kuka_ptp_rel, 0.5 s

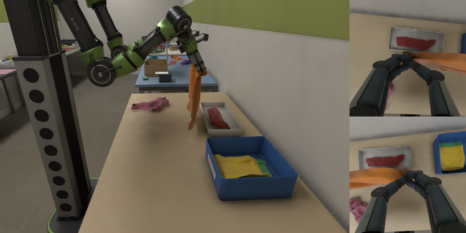R joints -4 13 115 38 -96 99, 601 -121 321, 46 0 -89, 0 -100 0, 0, tips 0 -6 145, 12 4 146, -12 3 146. L joints -5 14 114 38 -96 100, 601 111 320, 45 0 -89, 0 -100 0, 0, tips 0 6 144, 12 -5 146, -12 -3 146. Torso joints 732. Base. Camera 438 -1074 524, 5 91 -40, 100 -5 0

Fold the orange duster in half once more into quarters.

R: PTP_REL {A1 -0.11, A2 -6.48, A3 2.38, A4 0.63, A5 -0.25, A6 0.84}
L: PTP_REL {A1 -0.34, A2 -6.73, A3 2.71, A4 0.46, A5 0.17, A6 0.76}
